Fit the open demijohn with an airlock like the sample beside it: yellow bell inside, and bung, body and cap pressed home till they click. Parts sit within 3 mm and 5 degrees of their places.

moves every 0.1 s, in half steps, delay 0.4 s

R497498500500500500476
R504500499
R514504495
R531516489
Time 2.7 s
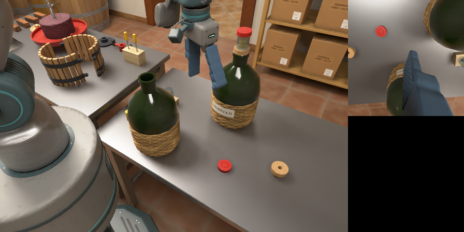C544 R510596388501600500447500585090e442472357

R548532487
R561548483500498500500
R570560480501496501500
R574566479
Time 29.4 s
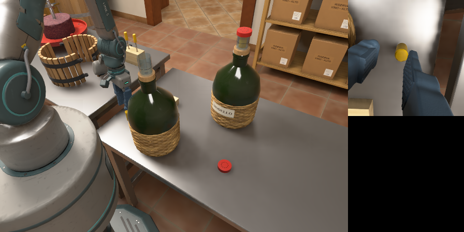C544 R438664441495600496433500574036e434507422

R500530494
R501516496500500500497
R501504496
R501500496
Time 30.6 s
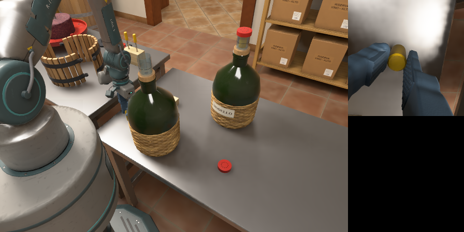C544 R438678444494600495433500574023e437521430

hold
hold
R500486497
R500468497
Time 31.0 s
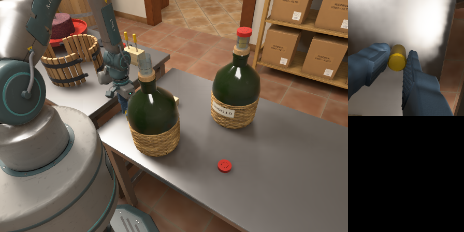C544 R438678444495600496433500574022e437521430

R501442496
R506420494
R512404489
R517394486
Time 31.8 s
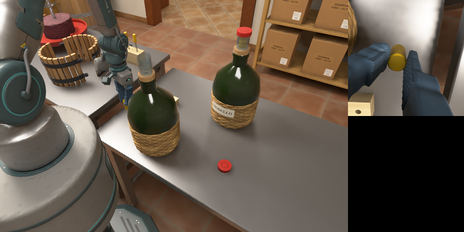C544 R440658442495600497433499574022e435506420

R516390485
R514390483
R517388481
R517388478
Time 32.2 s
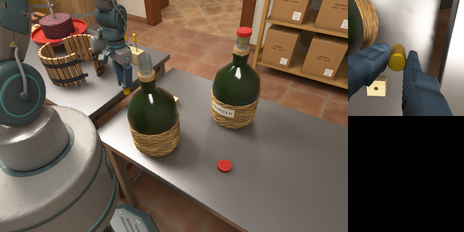C544 R443638440495600496433500574022e432488403

R519390476
R522392474
R526396469
R532398464
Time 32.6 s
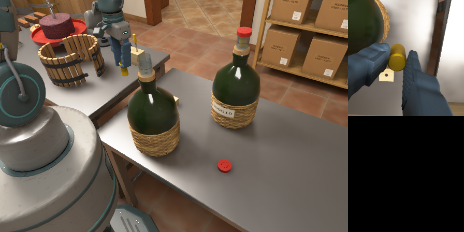C544 R448611436495600496433500574022e427476383

R539408454
R548422446
R556452440
R556482440
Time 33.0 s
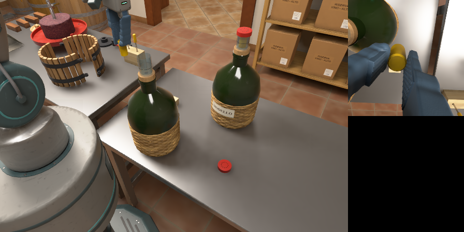C544 R453588430495600496433500574022e422470365

R548508449
R535524461
R522524476
R512516489
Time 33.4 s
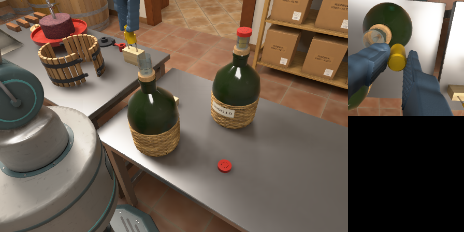C544 R462575420495600496433499574022e418467353

R503506494
hold
hold
hold
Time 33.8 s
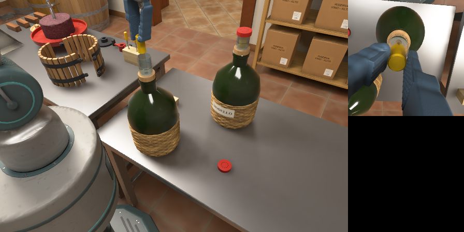C544 R471579411495600495433500574022e419467353

R499510499
R497520500
R497530500
R497532500
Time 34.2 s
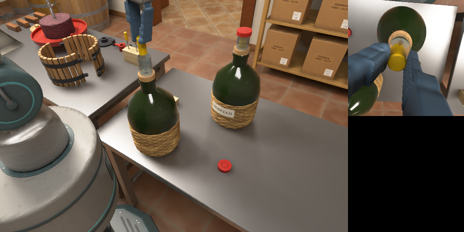C544 R471580411495600495433500574022e420467353

R499530499
R499524499
R499514499
R499506499
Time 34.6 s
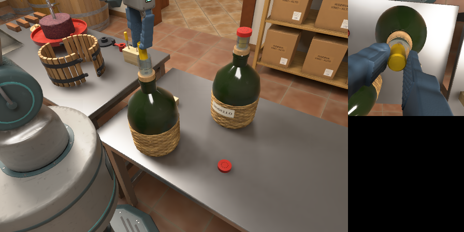C544 R471585411495600495433500574022e422468356

R499502499
R499500499501500501514
hold
hold
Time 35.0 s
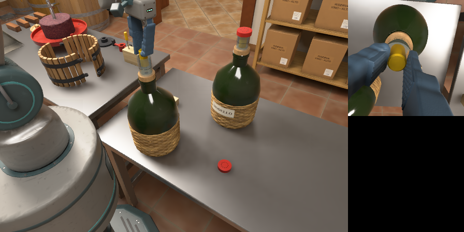C544 R471590411495600495433500574022e424469358

hold
hold
hold
hold
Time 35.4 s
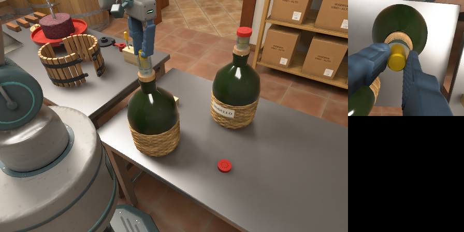C544 R471590411494600496433499574028e424469358

hold
R500486497
R503474494
R522464482
R543464467501498499500
R565484452503494500500
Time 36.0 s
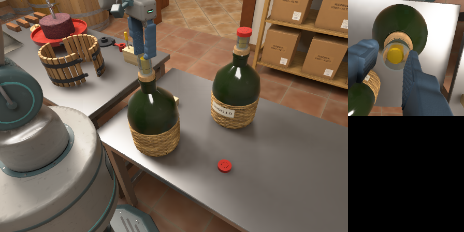C544 R471590411494600496433500574036e424469358

R576512446503492500525
R577542448500492500500
R573562452501492499500
R567574457503490500500
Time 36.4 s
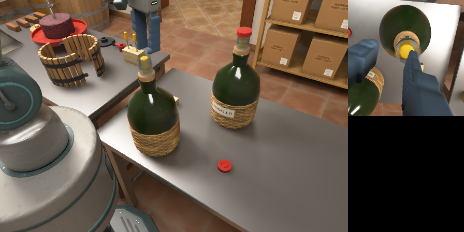C544 R476584408495600496432499574036e423468355

R560580462503490500500
R556586466504488499500
R552588467504488499500
R547590468504488499500
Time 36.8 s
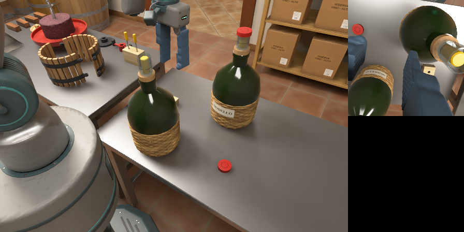C544 R493592397494600498428497569061e433470358

R547594471504488499500
R544596474504488499500
R540598475503490500500
R539598477501490499500
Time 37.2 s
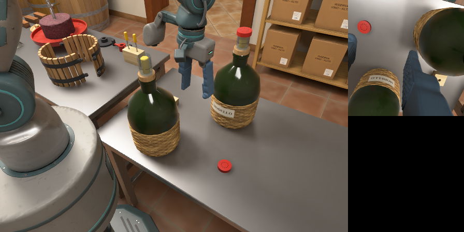C544 R506610390493600501422494563061e452477362

R537598478503490497500
R536600479504490499500
R534600481503490500500
R530594482503492500500
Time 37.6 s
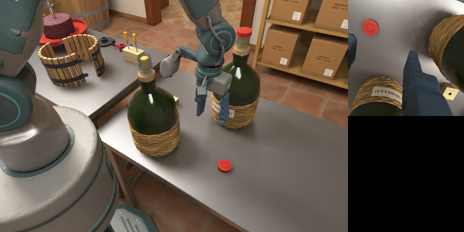C544 R516631384491600503417491555061e471489364

R524586485
R516570488500498497500
R510554493500498497500
R503536497
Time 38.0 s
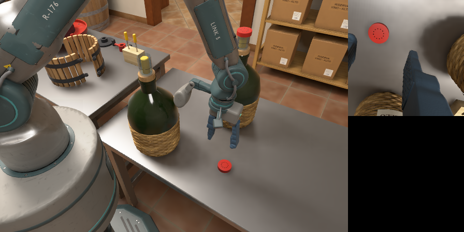C544 R524650380491599504414490549061e488505365

R499522499
R497508500
hold
hold
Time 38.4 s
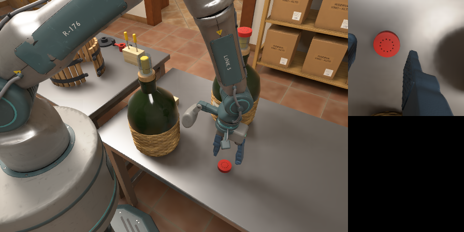C544 R529669377490599505412489546061e497519364

hold
hold
R499498501
hold
hold
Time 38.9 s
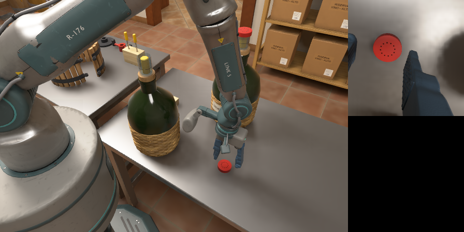C544 R530672377491599505412489546061e499521364

hold
R497510506
R498528510
R500546511
R498554510
R499544504
R500526500501500499497
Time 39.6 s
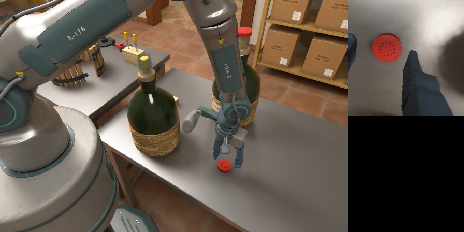C544 R529674377491599505412489546061e499522365

R501510499
R501500499
hold
hold
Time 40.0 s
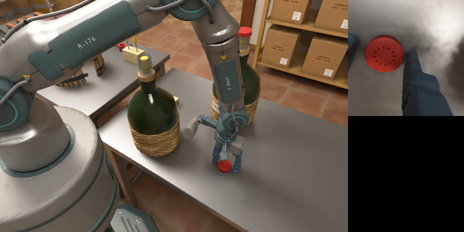C544 R530685379490599505412489546061e503532367

R497498500500500500481
hold
hold
hold
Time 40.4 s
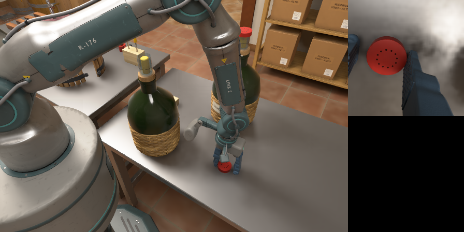C544 R530686379491599506412489546058e504533366

hold
R499498501500500500490
hold
hold
